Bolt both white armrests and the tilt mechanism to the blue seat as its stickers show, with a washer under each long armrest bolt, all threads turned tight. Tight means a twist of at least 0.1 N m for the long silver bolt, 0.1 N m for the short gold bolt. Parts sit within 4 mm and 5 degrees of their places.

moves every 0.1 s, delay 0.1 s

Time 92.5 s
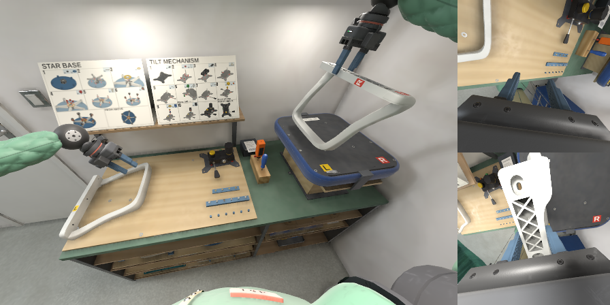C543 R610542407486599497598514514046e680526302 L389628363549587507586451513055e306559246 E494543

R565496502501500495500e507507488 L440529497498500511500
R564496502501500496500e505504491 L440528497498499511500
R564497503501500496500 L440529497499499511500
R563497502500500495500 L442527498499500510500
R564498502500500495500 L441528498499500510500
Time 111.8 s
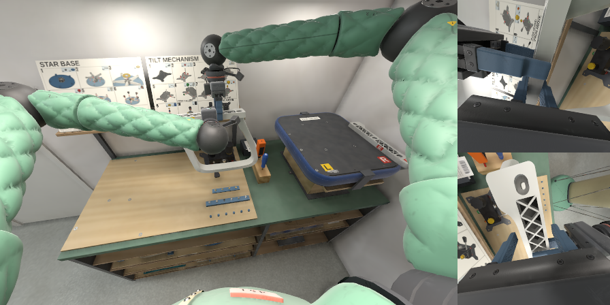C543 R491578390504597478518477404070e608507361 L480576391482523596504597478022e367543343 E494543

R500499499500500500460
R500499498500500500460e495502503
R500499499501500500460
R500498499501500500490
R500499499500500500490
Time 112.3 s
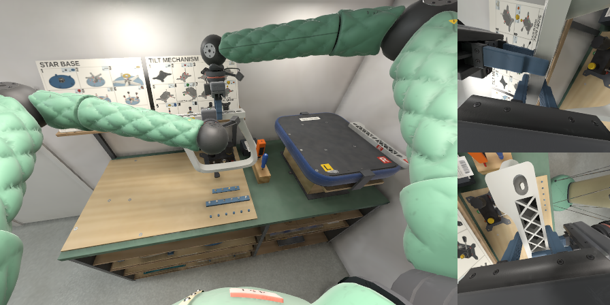C543 R491578390504597478518478404046e608506361 L480577391482522596504597478022e367543343 E494543

R500499499500500500490
hold
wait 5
L501498498500500499533
hold
hold
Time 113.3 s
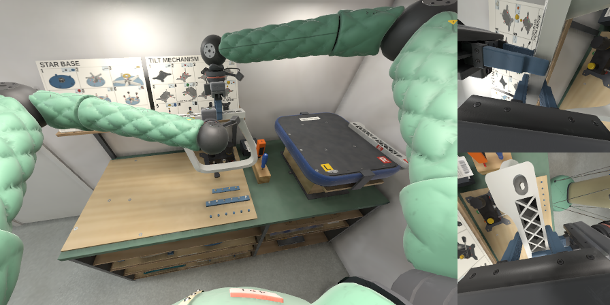C543 R491578390504597478518477404046e607507361 L480576391482523596504597478040e367543343 E494543

hold
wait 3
L500499499
hold
hold
L501497492
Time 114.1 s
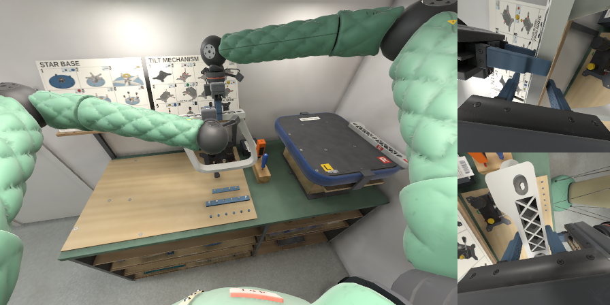C543 R491578390504597478518478404046e607507361 L480576391482523596504597478055e367543343 E494543

L504494480
L506492471
L506492469e507499504
L504490473500499499500
L499486480499497498500
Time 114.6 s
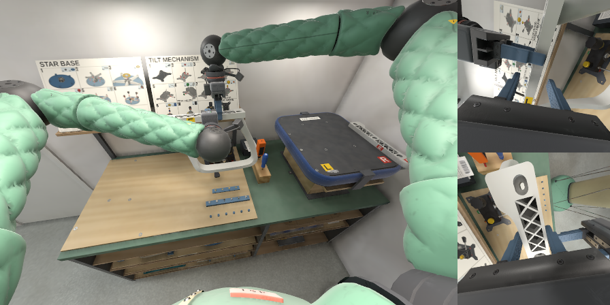C543 R491578390504597478518478404046e607506361 L482572379482523596505597477055e370542345 E494543

R507491500501498501500 L494474489498495495500
R520482500501493502500 L490458496496494492500
R534471501501488503500e527498489 L490446498496492491500e491473491
R545463501502484503500e534498484 L492439496496491491500e495450489
R550462503503481504500e537501482 L491440496495491490500e493448484
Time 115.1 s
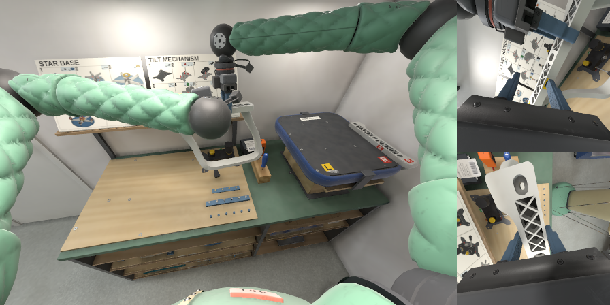C544 R504568391505598481536481409046e620505354 L478551376474532591521594473055e369529342 E494543

R551464504502480505500e537505481 L485445498494489487500e485453478
R549469508502479505500e535508482 L474457501493488486500e478457471
R546475511503479504500e531510484 L465476502493487485500e471468466
R544479513503478504500e529512484 L457492503493486484500e466477463
R542483514502478504500e526513485 L453505502493487485500e464482460
